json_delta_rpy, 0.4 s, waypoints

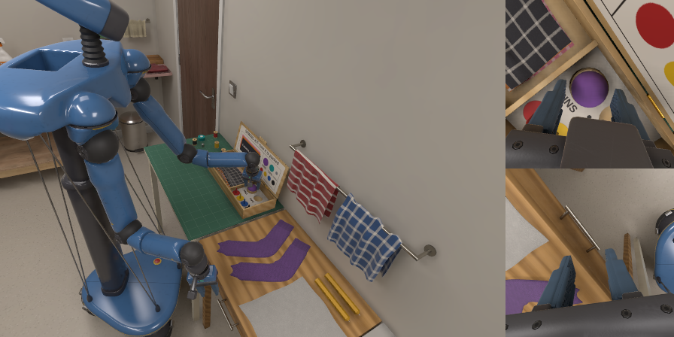R 439 -410 92, 26 0 -97, -97 1 -26, 40. L 625 233 60, 10 28 -96, 94 -34 0, 60. Base. Camera 468 -1004 1108, 9 79 -60, 99 -4 10

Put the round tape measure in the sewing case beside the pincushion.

{"right": {"position": {"x": -0.2, "y": 0.0, "z": 0.1}}, "left": {"position": {"x": -33.4, "y": 36.7, "z": 48.9}, "grip": 0.67}, "base": {"forward": -0.1, "left": -0.2, "turn_left": 0.0}}
